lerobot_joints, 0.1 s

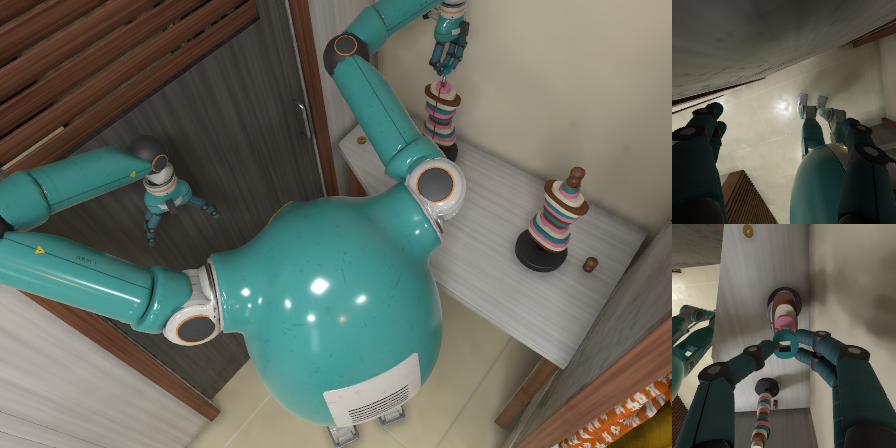R joints 118 12 100 91 -107 -99 -15, 411 -474 325, 1 1 -100, 42 -91 0, 21, tips 0 -19 144, 12 20 146, -12 19 146. L joints -6 140 33 137 -53 66 -29, 267 246 277, 6 8 -100, 6 -100 -8, 126, tips 0 75 145, 12 -74 147, -12 -74 147. Torso joints 484. Base. Camera -437 67 1113, 55 -13 -82, -37 -92 -10
{"right_j1.pos": 118.0, "right_j2.pos": 12.3, "right_j3.pos": 100.5, "right_j4.pos": 90.6, "right_j5.pos": -107.2, "right_j6.pos": -98.8, "right_j7.pos": -15.1, "right_grip.pos": 16, "right_thumb_x.pos": 0.0, "right_thumb_y.pos": -18.6, "right_thumb_z.pos": 144.3, "right_index_x.pos": 11.5, "right_index_y.pos": 19.6, "right_index_z.pos": 146.0, "right_middle_x.pos": -11.5, "right_middle_y.pos": 18.9, "right_middle_z.pos": 145.6, "left_j1.pos": -5.9, "left_j2.pos": 139.6, "left_j3.pos": 32.7, "left_j4.pos": 137.0, "left_j5.pos": -52.5, "left_j6.pos": 65.7, "left_j7.pos": -28.7, "left_grip.pos": 100, "left_thumb_x.pos": 0.0, "left_thumb_y.pos": 75.1, "left_thumb_z.pos": 145.4, "left_index_x.pos": 11.5, "left_index_y.pos": -74.1, "left_index_z.pos": 146.5, "left_middle_x.pos": -11.5, "left_middle_y.pos": -74.1, "left_middle_z.pos": 146.5, "t1.pos": 484.2, "forward.pos": 0.0, "left.pos": 0.0, "turn_left.pos": 0.0}

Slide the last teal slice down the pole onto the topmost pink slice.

{"right_j1.pos": 116.7, "right_j2.pos": 11.7, "right_j3.pos": 101.3, "right_j4.pos": 92.2, "right_j5.pos": -105.6, "right_j6.pos": -97.7, "right_j7.pos": -14.8, "right_grip.pos": 5, "right_thumb_x.pos": 0.0, "right_thumb_y.pos": 3.4, "right_thumb_z.pos": 134.1, "right_index_x.pos": 11.5, "right_index_y.pos": 2.4, "right_index_z.pos": 139.2, "right_middle_x.pos": -11.5, "right_middle_y.pos": 2.1, "right_middle_z.pos": 139.4, "left_j1.pos": -5.8, "left_j2.pos": 139.5, "left_j3.pos": 32.6, "left_j4.pos": 137.0, "left_j5.pos": -52.6, "left_j6.pos": 65.7, "left_j7.pos": -28.7, "left_grip.pos": 100, "left_thumb_x.pos": 0.0, "left_thumb_y.pos": 75.2, "left_thumb_z.pos": 145.4, "left_index_x.pos": 11.5, "left_index_y.pos": -74.1, "left_index_z.pos": 146.5, "left_middle_x.pos": -11.5, "left_middle_y.pos": -74.1, "left_middle_z.pos": 146.5, "t1.pos": 484.2, "forward.pos": -0.1, "left.pos": 0.1, "turn_left.pos": 0.0}
